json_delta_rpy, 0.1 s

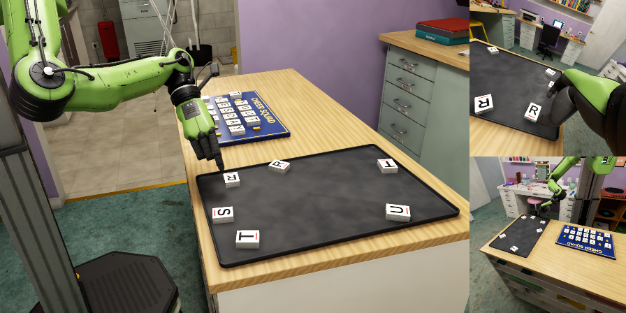R 292 -468 949, 23 -17 -96, -39 -92 6, 29, tips 15 16 125, 15 78 126, 7 44 75, -10 41 66. Base. Camera -31 -1113 1344, 43 77 -48, 85 -52 -7

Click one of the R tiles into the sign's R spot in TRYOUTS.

{"arm": {"position": {"x": 5.6, "y": -2.8, "z": -7.0}, "rotation": {"roll": 0.5, "pitch": 0.2, "yaw": 0.0}}}
